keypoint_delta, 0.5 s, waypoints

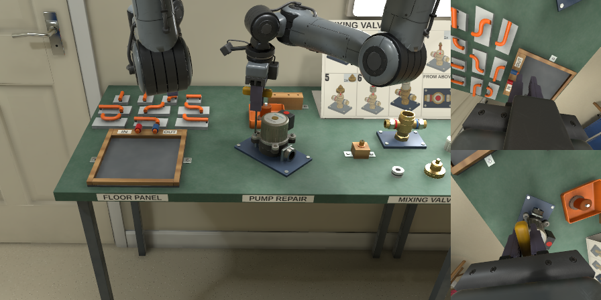R 81 543 1005, -1 100 0, 24 0 97, 21. L -142 534 1068, 0 100 0, 20 0 -98, 16. Base. Camera 701, 0 56 83, 100 0 0

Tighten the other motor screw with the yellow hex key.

R500506500502500505499500494 L500500500
